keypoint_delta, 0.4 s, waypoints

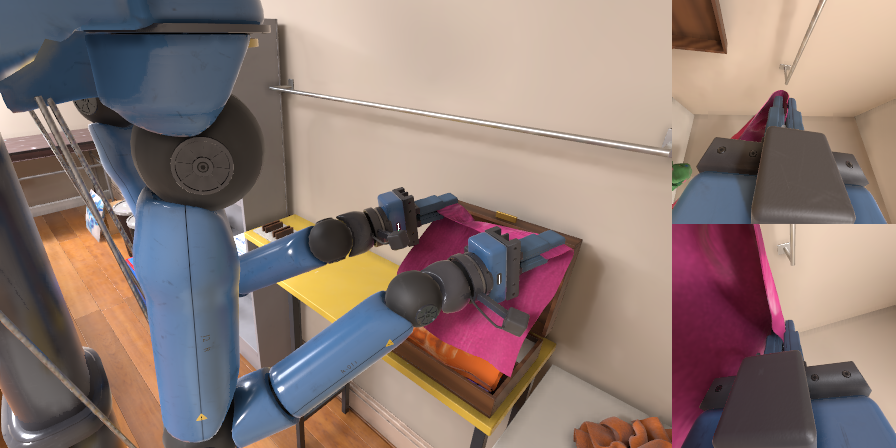R 313 271 491, 93 -21 30, -20 -98 -7, 6. L 203 271 639, 95 -21 25, -20 -98 -5, 6. Base. Camera 693, 0 44 90, 100 -1 0

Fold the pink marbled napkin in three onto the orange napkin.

R504501504499496499501508500 L504502504501506500498494500 B500500500
